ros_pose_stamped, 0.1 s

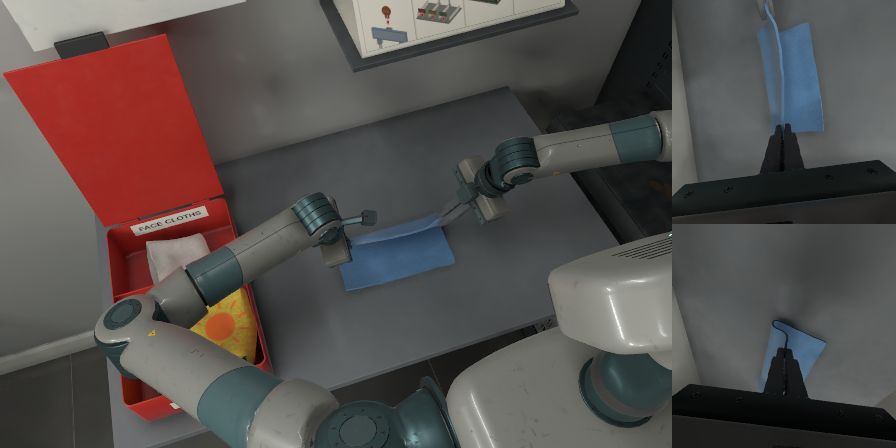R 577 -99 91, 24 35 -90, -95 -11 -30, 3. L 580 127 93, 29 -25 -93, -95 2 -30, 3. Base. Camera -29 267 1126, 54 -11 -83, -28 -96 -6
right_pose: {position: {x: 0.5773, y: -0.0995, z: 0.0915}, orientation: {x: -0.743, y: 0.632, z: 0.022, w: 0.219}}
right_gripper: {position: 0.0028}
left_pose: {position: {x: 0.5805, y: 0.1274, z: 0.0933}, orientation: {x: -0.673, y: 0.714, z: -0.192, w: 0.019}}
left_gripper: {position: 0.0029}
base: {forward: 0.0000, left: 0.0000, turn_left: 0.000}

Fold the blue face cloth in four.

right_pose: {position: {x: 0.5577, y: -0.0994, z: 0.0744}, orientation: {x: -0.743, y: 0.621, z: -0.011, w: 0.252}}
right_gripper: {position: 0.0007}
left_pose: {position: {x: 0.5618, y: 0.1274, z: 0.0754}, orientation: {x: -0.661, y: 0.714, z: -0.226, w: 0.051}}
left_gripper: {position: 0.0000}
base: {forward: 0.0000, left: -0.0001, turn_left: 0.000}
